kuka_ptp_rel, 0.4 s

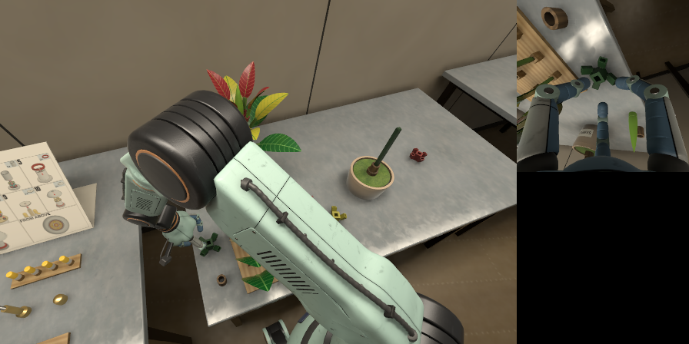R joints -39 47 99 -24 42 31, 377 267 89, -1 -26 -96, 88 46 -13, 45, tips 0 -30 147, 27 15 147, -27 15 146. Torso joints 288. Base. Head -20 53. Camera 42 185 811, 57 -21 -80, -34 -94 0

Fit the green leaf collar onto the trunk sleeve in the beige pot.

PTP_REL {A1 0.14, A2 1.73, A3 -0.50, A4 -0.66, A5 -1.14, A6 0.70}
